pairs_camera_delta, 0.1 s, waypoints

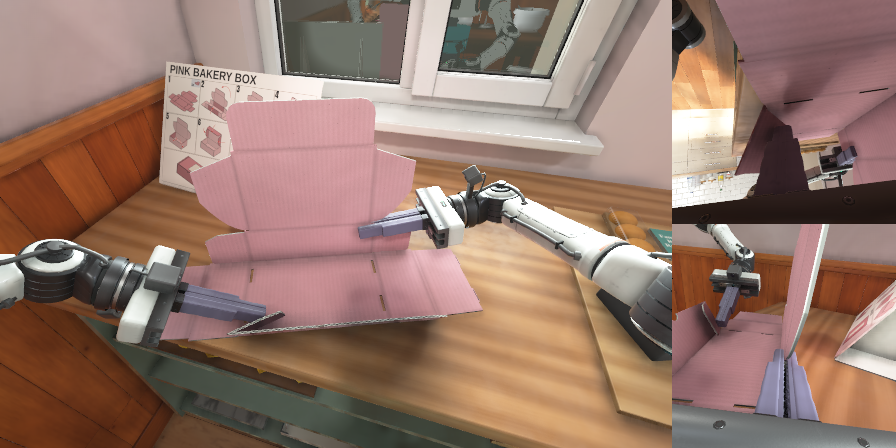R 54 11 583, -98 19 4, -9 -62 78, 3. L -125 139 476, 86 32 40, -10 -66 75, 0. Base. Camera 455, 0 -75 -66

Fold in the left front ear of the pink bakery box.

R: position x=+1 y=+6 z=+5 rotation rx=+0.0 ry=+0.5 rz=+0.0 grip=-3 | L: position x=-58 y=-11 z=+2 rotation rx=-0.1 ry=+0.1 rz=+0.0 | base forward=+0 left=+0 turn_left=+0.0
